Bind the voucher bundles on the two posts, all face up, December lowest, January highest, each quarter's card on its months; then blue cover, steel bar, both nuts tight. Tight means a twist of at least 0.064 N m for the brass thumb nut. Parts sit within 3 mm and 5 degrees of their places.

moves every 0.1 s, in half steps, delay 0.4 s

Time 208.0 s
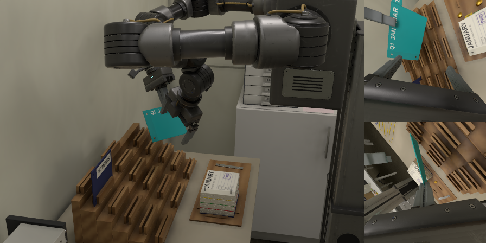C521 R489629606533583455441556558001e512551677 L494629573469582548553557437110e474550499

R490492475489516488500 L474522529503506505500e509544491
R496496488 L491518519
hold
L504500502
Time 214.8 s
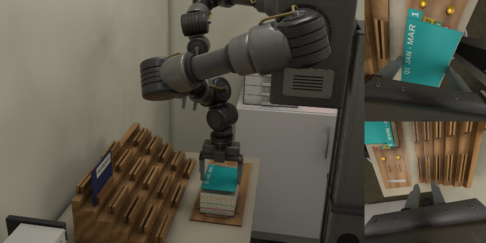C521 R506637631486599494401486501028e522545690 L532676573501600500598499482104e488581538

L500500500
hold
hold
L496472498
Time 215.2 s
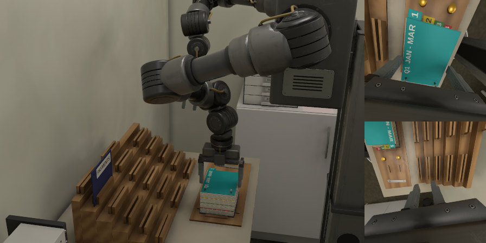C521 R506637631486599494401486501028e522545690 L532678573501600500598499482110e489583538

L490444497500500500460
L467428492500500500460
L438428482500500500460e462426463
L418436475500500500460e458422444
L406446471500500500460
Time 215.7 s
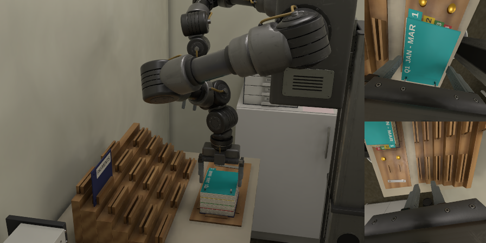C521 R506637631486599494401486501028e522545690 L532676573501600500598499482110e488582537

L402452469500500500460
L403454471500500500470
L403454471
L403454473
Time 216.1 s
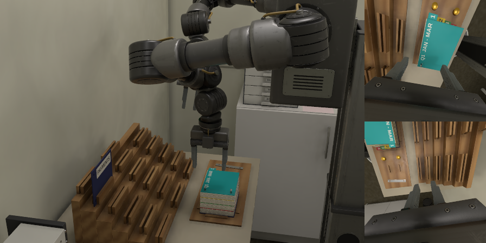C521 R506637631486599494401486501028e522545690 L521661570500600501598500482073e481567530

L404454472498500501500
L403452471
L403452471e498450455
L402452472e499452461
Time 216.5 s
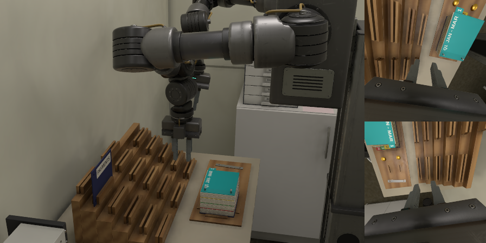C521 R506637631486599494401486501028e522545690 L499651563501600501598500482028e475555514

L404454472e502458472
L403456473
L402480476498498501500
L404506482
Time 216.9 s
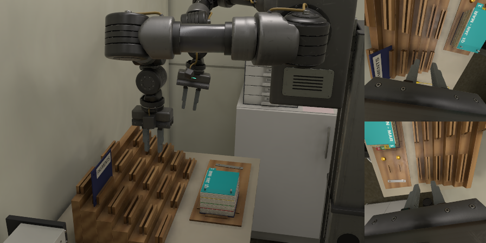C521 R506637631486599494401486501028e522545690 L479641557500600500598500482028e474545502

L431532493
L457542501501500502500
L482532503
hold
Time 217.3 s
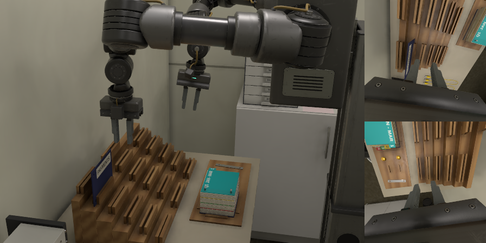C521 R506637631486599494401486501028e522545690 L458633551500600500598500482028e474538498

L503500500
hold
L500502500
L498516501
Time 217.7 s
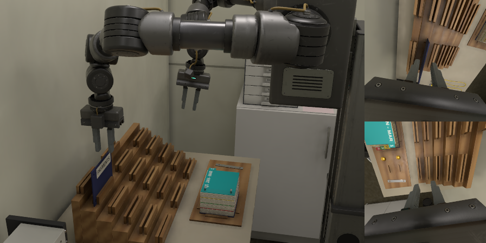C521 R506637631486599494401486501028e522545690 L447640550500600500598500483028e474543502

L498530501
L501536502
L501530502
L500518500
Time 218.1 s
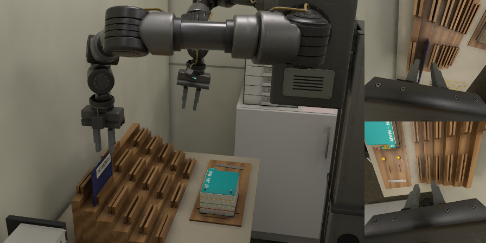C521 R506637631486599494401486501028e522545690 L447639550500600500598500483028e474544502

L500506500
hold
L502500499500500500472
hold
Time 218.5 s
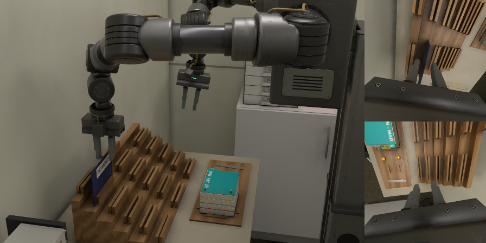C521 R506637631486599494401486501028e522545690 L447646550500600500598500483028e474548503

L500500500
hold
hold
hold
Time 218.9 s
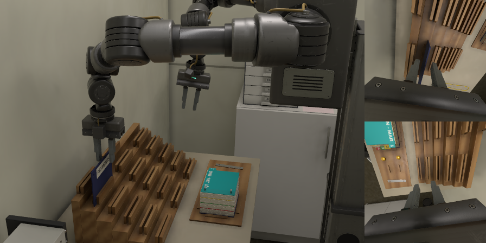C521 R506637631486599494401486501028e522545690 L447647550500600500598500483023e474549503

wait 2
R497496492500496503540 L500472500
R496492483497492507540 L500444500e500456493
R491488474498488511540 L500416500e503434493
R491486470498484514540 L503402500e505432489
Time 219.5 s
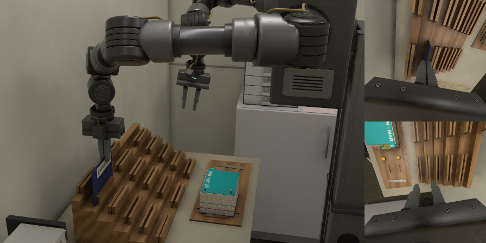C521 R506637631486599494401486501028e522545690 L447647550500600500598500482002e474549503

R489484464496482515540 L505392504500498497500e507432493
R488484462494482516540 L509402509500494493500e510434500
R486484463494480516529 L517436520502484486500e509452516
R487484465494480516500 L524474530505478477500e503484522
